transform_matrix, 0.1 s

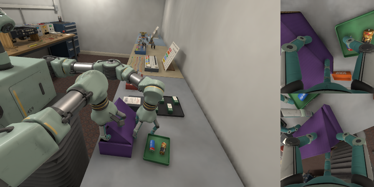R 455 -74 156, 15 22 -96, -90 -38 -23, 64, tips 0 -39 146, 31 18 146, -39 24 146. L 587 8 72, -14 0 -99, 99 -3 -14, 93, tips 0 54 147, 47 -27 146, -47 -27 147. Base. Camera 564 -460 576, 0 85 -53, 100 5 7
right matrix: 0.413 -0.898 0.151 0.455 -0.900 -0.377 0.217 -0.074 -0.138 -0.226 -0.964 0.156; gripper: 0.064; thumb: 0.000 -0.039 0.146; index: 0.031 0.018 0.146; middle: -0.039 0.024 0.146
left matrix: 0.035 0.990 -0.140 0.587 0.999 -0.034 0.005 0.008 0.000 -0.140 -0.990 0.072; gripper: 0.093; thumb: 0.000 0.054 0.147; index: 0.047 -0.027 0.146; middle: -0.047 -0.027 0.147
base: 0.000 0.000 0.000

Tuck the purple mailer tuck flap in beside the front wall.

right matrix: 0.397 -0.888 0.233 0.460 -0.916 -0.366 0.166 -0.073 -0.062 -0.280 -0.958 0.153; gripper: 0.061; middle: -0.036 0.020 0.146
left matrix: 0.039 0.990 -0.139 0.587 0.999 -0.039 0.006 0.007 0.001 -0.139 -0.990 0.072; gripper: 0.094; middle: -0.048 -0.030 0.146
